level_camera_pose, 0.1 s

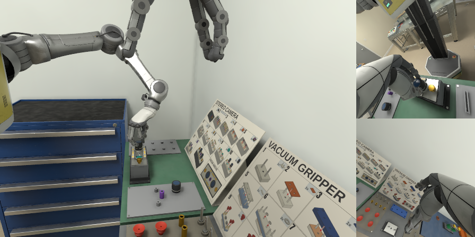R -10 11 340, 0 100 0, 98 0 18, 104, tips 9 -10 133, 25 112 135, 7 113 135, -11 113 131. L -149 400 851, 1 100 -1, 61 0 79, 24, tips 15 -30 134, 26 -71 136, 6 -70 135, -11 -46 60. Base. Camera 509, 1 32 95, 100 -4 0
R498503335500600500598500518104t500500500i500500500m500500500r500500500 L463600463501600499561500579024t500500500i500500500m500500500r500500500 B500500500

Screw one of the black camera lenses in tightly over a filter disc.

R498503335500600500598500519104 L463600463500600500592500540009t501483495i498510497m500509497
